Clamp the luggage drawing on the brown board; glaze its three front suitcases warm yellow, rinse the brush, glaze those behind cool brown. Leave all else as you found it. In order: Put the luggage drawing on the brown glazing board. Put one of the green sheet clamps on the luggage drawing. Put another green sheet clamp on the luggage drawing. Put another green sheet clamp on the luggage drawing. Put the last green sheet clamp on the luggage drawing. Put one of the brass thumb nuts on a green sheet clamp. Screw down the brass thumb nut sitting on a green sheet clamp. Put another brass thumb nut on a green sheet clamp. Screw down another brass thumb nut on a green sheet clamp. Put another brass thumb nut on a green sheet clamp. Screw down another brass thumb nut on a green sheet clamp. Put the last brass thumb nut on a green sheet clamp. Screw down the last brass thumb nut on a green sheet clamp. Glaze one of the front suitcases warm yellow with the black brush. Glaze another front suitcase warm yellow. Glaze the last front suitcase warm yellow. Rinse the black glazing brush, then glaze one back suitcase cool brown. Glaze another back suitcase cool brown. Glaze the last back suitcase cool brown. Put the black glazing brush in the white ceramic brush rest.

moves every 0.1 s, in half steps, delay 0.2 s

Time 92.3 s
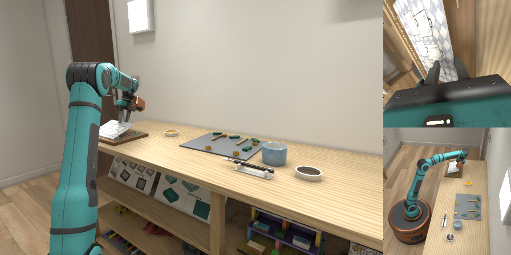C513 R400567564481595475559531575036

R503522500499500502500
R502522501
R502524501499500502500
R502524501499500502500
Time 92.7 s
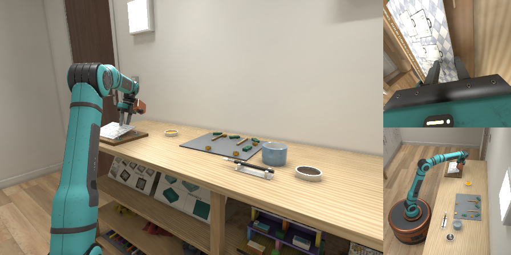C513 R401571565480595475558532575036

R502522501
R503516502497500500500
R505510504
R506504505
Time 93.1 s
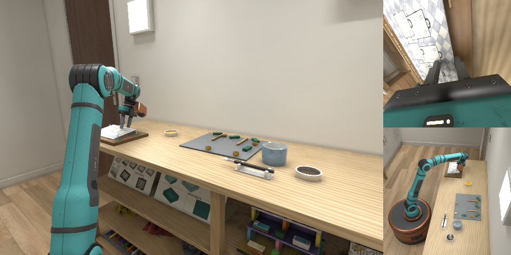C513 R401575565479594474558533574036

R506498505
hold
hold
hold
